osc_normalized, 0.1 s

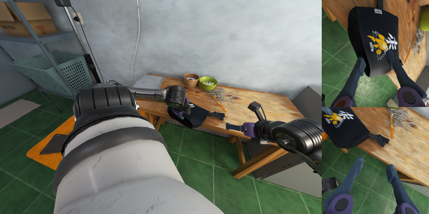R 501 176 122, 31 59 -74, 88 -47 0, 60. L 379 390 76, 50 23 -83, 75 35 56, 55. Camera 77 74 504, 32 65 -69, 90 -45 0

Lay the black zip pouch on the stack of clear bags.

[0.000, 0.001, 0.000, 0.000, 0.000, 0.000, -0.20, -0.015, 0.008, -0.062, -0.002, 0.009, -0.044, -0.24]
